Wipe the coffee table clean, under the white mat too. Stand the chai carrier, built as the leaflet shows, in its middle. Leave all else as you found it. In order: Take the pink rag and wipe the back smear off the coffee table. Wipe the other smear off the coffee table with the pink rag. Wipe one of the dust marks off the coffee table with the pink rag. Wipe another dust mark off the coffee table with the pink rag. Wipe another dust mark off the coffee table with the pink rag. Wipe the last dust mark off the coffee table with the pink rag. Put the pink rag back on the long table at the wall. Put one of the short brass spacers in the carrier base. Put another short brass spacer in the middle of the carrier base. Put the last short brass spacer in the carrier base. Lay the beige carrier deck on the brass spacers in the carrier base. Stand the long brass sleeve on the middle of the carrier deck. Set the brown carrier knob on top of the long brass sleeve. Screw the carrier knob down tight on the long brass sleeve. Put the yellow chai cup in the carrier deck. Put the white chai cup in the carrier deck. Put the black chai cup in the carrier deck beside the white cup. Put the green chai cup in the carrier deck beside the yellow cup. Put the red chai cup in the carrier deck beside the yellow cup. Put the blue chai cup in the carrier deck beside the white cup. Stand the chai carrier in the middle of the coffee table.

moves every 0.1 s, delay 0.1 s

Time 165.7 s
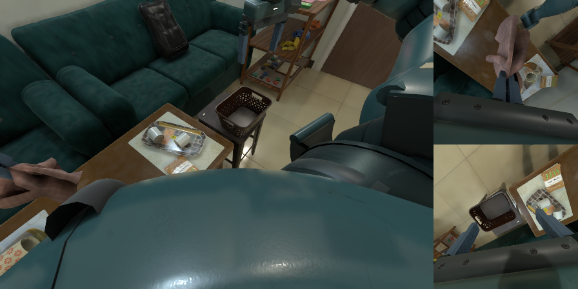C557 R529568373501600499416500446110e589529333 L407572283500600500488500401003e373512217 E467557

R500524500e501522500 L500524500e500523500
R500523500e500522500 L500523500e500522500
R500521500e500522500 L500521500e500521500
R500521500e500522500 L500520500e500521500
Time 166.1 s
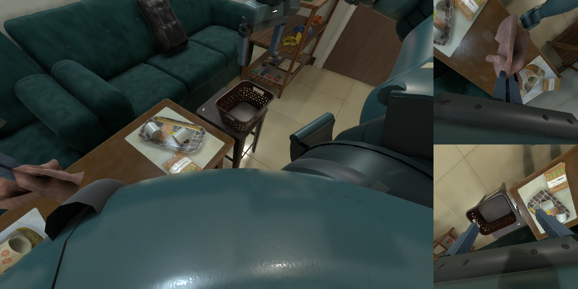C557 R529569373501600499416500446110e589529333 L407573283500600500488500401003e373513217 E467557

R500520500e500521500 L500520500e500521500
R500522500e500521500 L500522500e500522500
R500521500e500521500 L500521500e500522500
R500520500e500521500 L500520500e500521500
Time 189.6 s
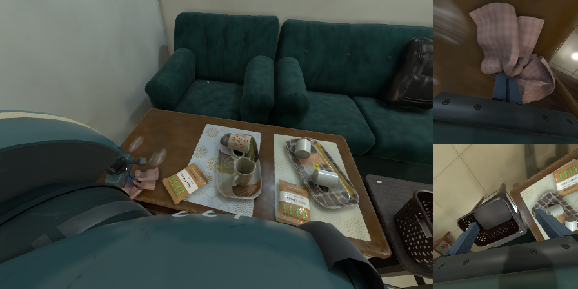C549 R634570264499600499415500553110e624531193 L414651334495599514494514401003e379538297 E532549

L546503482497500499500
L524504505
L499504527498500499500
L475503533
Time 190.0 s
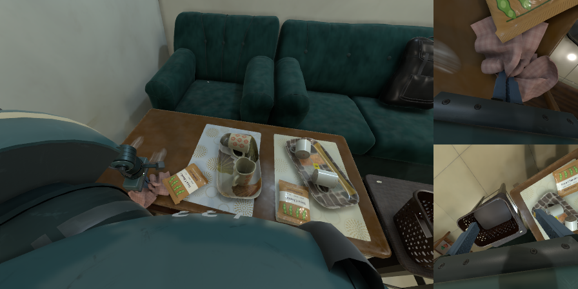C549 R634570264499600499415500553110e624531193 L428651333496599511494511401003e383542306 E532549

L463503526
L473504514
L490503504
hold
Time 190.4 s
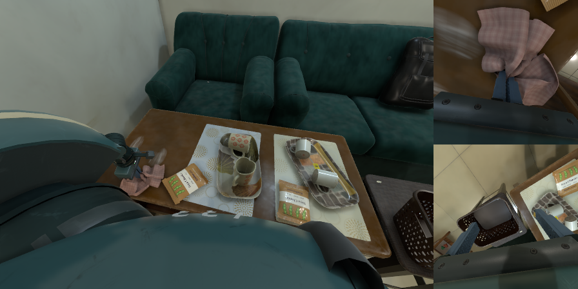C549 R634570264499600499415500553110e624531193 L417651342496599511494511401003e381540303 E532549

hold
hold
L480504509
L461504520
L458504527
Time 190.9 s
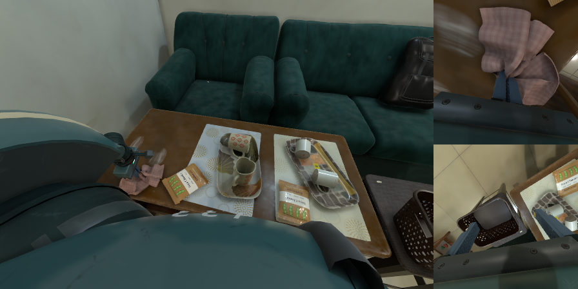C549 R634570264499600499415500553110e624531193 L413651344496599511494511401003e381540303 E532549

L463504532501500500500
L476504541503500500500
L488504549504500500500
L495504553504500501500
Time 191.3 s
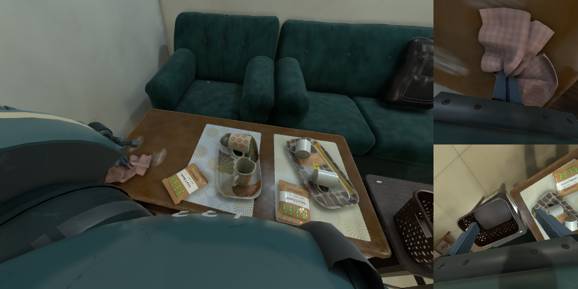C549 R634570264499600499415500553110e624531193 L398651359496599513495513401003e382540305 E532549

L497504553504500501500
L499504553504500501500
L500504553505500501500
L500504554505500502500
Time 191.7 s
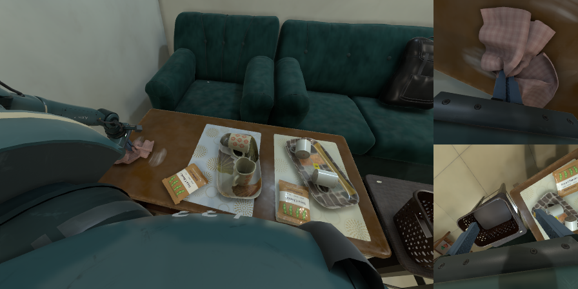C549 R634570264499600499415500553110e624531193 L395651385495598520494520402003e393548320 E532549

L502504551504500502500
L514504540500500501500
L524505522497500501500
L520505491496500500500e504495505
